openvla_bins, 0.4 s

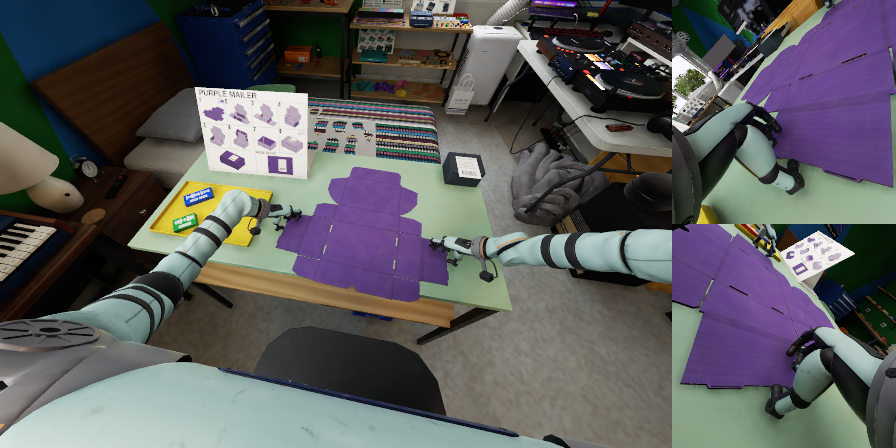R 327 101 707, -16 55 82, -67 -67 32, 29, tips 10 11 91, 13 68 91, 5 37 62. L -158 2 782, 18 58 80, -83 53 -20, 29, tips 11 -10 91, 13 -68 91, 5 -36 63. Base. Head 10 52. Camera 641, -1 -58 -82

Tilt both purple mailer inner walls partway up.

130 122 128 127 131 131 81 130 128 128 128 128 128 128 128 128 126 142 114 128 137 139 93 128 128 128 128 128 128 128 128 128 128 128 128 128 128
